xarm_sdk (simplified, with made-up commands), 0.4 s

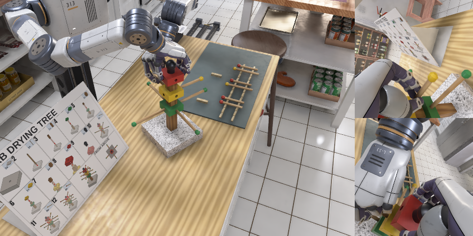R 664 -48 288, 0 0 -100, 18 98 0, 52, tips 14 13 124, 21 82 125, 4 78 125, -13 79 121, -28 87 110. L 599 -37 223, 39 -10 -91, 24 97 0, 3, tips 17 -38 124, 24 -56 126, 8 -55 125, -10 -43 56, -22 -42 51. Base. Camera 1229 -622 882, -48 52 -70, 73 68 1
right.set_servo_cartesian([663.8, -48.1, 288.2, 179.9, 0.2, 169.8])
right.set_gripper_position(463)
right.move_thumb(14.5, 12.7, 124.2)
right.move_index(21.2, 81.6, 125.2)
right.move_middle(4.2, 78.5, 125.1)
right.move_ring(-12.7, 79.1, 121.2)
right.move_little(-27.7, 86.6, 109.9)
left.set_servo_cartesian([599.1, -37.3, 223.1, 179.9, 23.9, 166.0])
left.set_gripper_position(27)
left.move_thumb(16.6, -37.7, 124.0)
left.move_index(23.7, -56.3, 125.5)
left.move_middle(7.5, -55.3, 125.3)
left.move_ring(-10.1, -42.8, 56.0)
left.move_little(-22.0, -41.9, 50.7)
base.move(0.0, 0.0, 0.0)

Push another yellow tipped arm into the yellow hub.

right.set_servo_cartesian([664.8, -48.3, 284.9, 180.0, 0.1, 169.8])
right.set_gripper_position(331)
right.move_thumb(18.3, 48.2, 115.6)
right.move_index(20.0, 61.2, 122.2)
right.move_middle(4.7, 69.2, 123.2)
right.move_ring(-11.8, 73.4, 120.7)
left.set_servo_cartesian([608.3, -38.4, 222.3, 179.9, 24.0, 166.0])
left.set_gripper_position(0)
left.move_thumb(16.8, -60.1, 114.9)
left.move_index(21.4, -44.7, 120.9)
left.move_middle(5.6, -43.9, 119.8)
left.move_ring(-10.6, -42.3, 55.8)
left.move_little(-21.4, -41.1, 51.1)
